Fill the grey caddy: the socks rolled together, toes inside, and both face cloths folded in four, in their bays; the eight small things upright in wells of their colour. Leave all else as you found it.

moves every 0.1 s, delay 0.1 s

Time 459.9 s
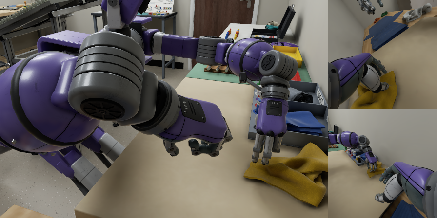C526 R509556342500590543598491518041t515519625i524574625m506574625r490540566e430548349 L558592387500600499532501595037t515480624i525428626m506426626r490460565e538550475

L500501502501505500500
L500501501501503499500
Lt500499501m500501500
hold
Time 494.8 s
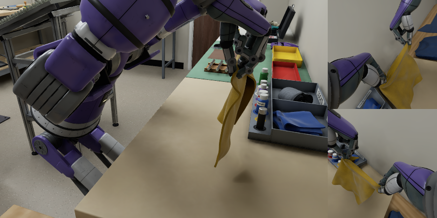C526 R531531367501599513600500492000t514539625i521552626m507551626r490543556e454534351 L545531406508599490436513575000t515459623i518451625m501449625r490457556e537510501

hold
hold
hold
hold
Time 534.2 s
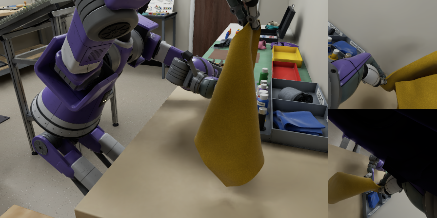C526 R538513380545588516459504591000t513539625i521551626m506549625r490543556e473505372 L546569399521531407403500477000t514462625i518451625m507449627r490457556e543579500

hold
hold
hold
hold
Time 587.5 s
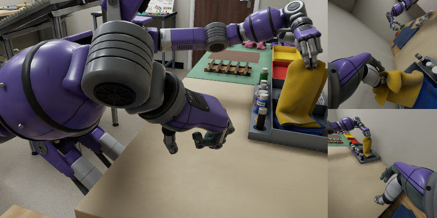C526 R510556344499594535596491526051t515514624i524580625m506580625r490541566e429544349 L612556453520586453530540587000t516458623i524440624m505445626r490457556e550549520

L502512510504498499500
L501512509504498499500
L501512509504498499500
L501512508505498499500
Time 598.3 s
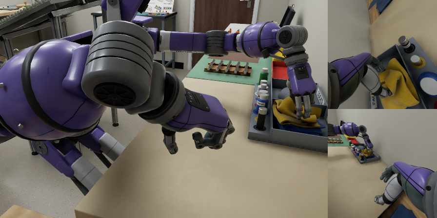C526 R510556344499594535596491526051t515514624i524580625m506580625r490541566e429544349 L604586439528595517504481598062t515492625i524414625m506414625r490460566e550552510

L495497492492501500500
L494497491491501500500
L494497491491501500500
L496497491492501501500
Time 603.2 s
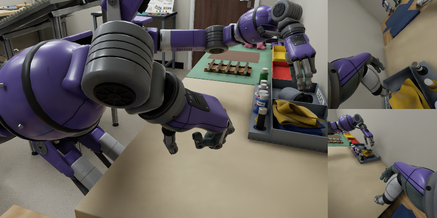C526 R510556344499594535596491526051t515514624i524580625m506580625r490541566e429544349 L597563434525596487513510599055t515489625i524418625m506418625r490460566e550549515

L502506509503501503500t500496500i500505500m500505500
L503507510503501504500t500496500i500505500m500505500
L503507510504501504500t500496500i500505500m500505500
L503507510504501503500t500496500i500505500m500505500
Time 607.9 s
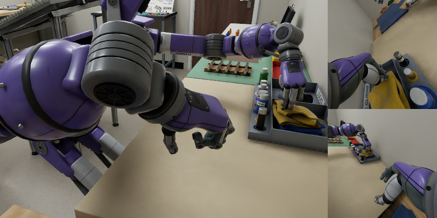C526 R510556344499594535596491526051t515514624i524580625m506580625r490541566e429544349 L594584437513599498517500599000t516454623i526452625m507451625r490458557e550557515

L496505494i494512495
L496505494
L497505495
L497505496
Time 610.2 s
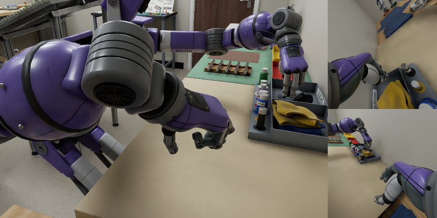C526 R510556344499594535596491526051t515514624i524580625m506580625r490541566e429544349 L592570434516599493515504599000t515456624i525451625m506450626r490458557e550552515

L500484502498499499500t502486494i498506497m499507496r500500501
L500490502t502490496i499505498m499505497r500499497
L500494501499499500500t501498499i500501500m499501500r500499497
L500497500r500499498
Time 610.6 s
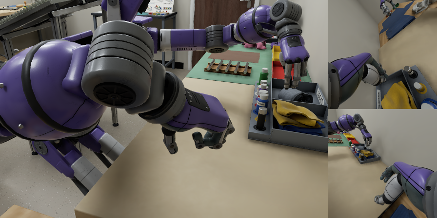C526 R510556344499594535596491526051t515514624i524580625m506580625r490541566e429544349 L591564435516598491514507599000t515455623i525450625m505449625r490458558e550549515

L500499500500500500500r500500501
hold
Lr500501502
Lt501498499
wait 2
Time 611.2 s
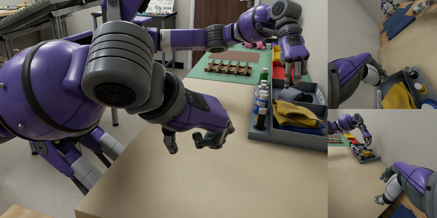C526 R510556344499594535596491526051t515514624i524580625m506580625r490541566e429544349 L591564435516598491514507599000t515456623i525450626m505449626r490459560e550549515

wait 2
L497499504500498500500t501502500i501497500m500497500r500500501
L494498508500496501500t500518502i503483502m500482502r500501503
L490495514500493502500t500535502i501467502m501469502r500501505
L486493518500491502500t500536500i500471500m500470500r500501505
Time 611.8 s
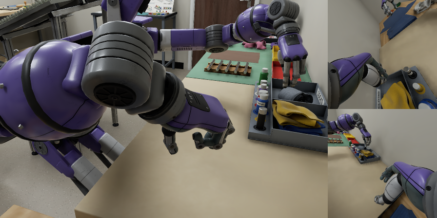C526 R510556344499594535596491526051t515514624i524580625m506580625r490541566e429544349 L590563436516598492511507599001t515461624i526444626m505444626r490459561e550549518

L483492522499489503500i498478498m500478498
L480492526499487504500i498489498m500489498e495499535
L479492528500486504500
L479491528500486503500
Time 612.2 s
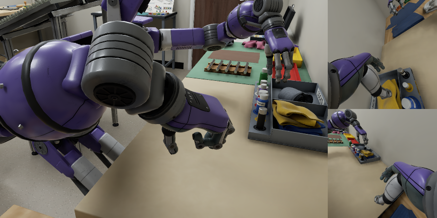C526 R510556344499593535596491526051t515514624i524580625m506580625r490541566e429544349 L581560448513599494490508599070t515496624i525411626m506411626r490460566e548549535

L480492528500486503500t500500501i499500500m501500500
L480494529500486504500
L480495530501487504500
L482496530501488504500
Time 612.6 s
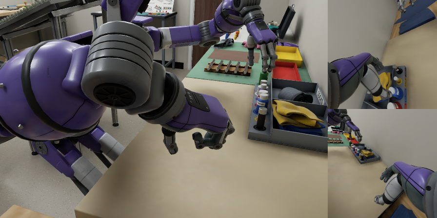C526 R510556344499593536596491526051t515514624i524580625m506580625r490541566e429544349 L573557459510599496471507595071t515496625i524410626m506410625r490460566e545549545

L482497531500487503500
L482498532500487503500
L482498532501487504500e483495528
L482497531501488504500e482492526
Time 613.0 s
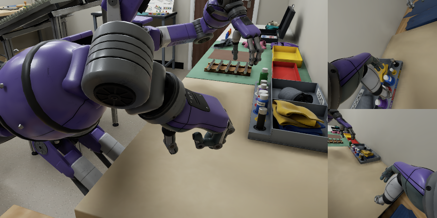C526 R510556344499593536596491526051t515514624i524580625m506580625r490541566e429544349 L565555473507600497453506588071t515496625i524410626m507410625r490460566e539548558

L483497530501488503500
L483498530501488503500
L485498526501490503500
L488498521501491502500
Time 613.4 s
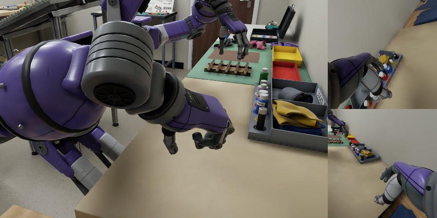C526 R510556344499593535596491526051t515514624i524580625m506580625r490541566e429544349 L557554486503600499437502577071t515496625i524410626m507410625r490460566e531546569

L492499514501494502500
L495500508500497502500
L498500504500498501500
L500500502
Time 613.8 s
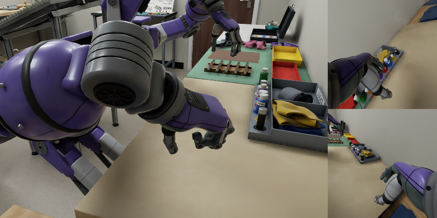C526 R510556344499594535596491526051t515514624i524580625m506580625r490541566e429544349 L553554493500600500429500571071t515496625i524410626m507410625r490460566e526545574

hold
hold
hold
hold
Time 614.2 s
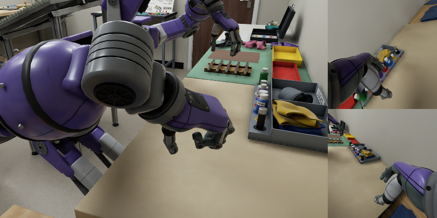C526 R510556344499594535596491526051t515514624i524580625m506580625r490541566e429544349 L553554494500600500429500570071t515496625i524410626m507410625r490460566e525545574

hold
hold
hold
hold
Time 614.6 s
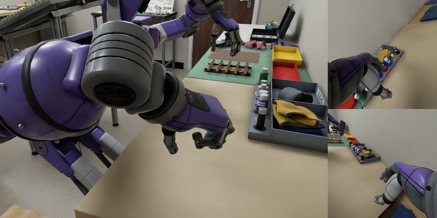C526 R510556344499594535596491526051t515514624i524580625m506580625r490541566e429544349 L553554494500600500429500570071t515496625i524410626m507410625r490460566e526545574

done
